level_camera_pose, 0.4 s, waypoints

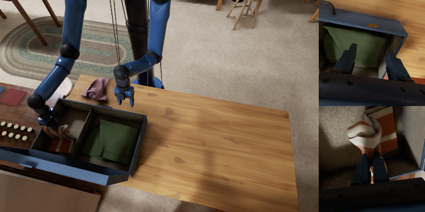R -618 1009 422, -4 98 -17, -22 -18 -96, 12. L -203 937 532, -4 98 -21, 97 0 -22, 61. Base. Camera 1170, -1 88 48, 100 1 0
R345752356496598483478482404012 L449734383496598479597500478061 B500500500

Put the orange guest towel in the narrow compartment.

R350771372499600494477494403007
